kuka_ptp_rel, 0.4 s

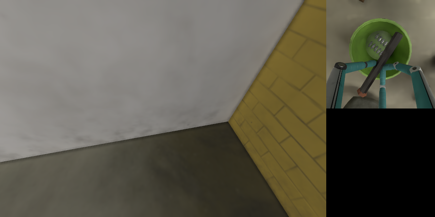R joints 69 38 -69 104 48 -85 -105, 639 -153 305, 0 1 -100, -96 27 0, 13, tips 0 -18 199, 4 9 196, -5 9 196. Torso joints 20. Base. Camera 2702 529 1567, -55 35 -75, 53 85 1

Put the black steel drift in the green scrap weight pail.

PTP_REL {A1 -1.12, A2 -1.05, A3 -1.98, A4 -2.53, A5 -2.37, A6 1.39, A7 -0.92}
GRIP(0.0)
